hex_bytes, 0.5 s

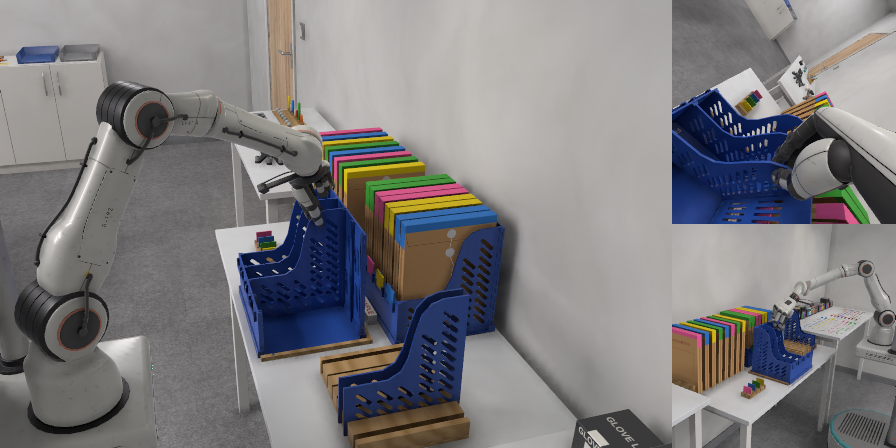R -46 678 1497, 32 93 17, -28 -8 96, 0, tips 22 56 176, 33 76 179, 9 77 178, -15 60 80, -31 60 72. Base. Camera 958, 0 42 91, 100 0 0

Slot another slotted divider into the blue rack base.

8027FD81D800800800F9B7DE6EF8508198B983780C88282E800800800800800800800800800
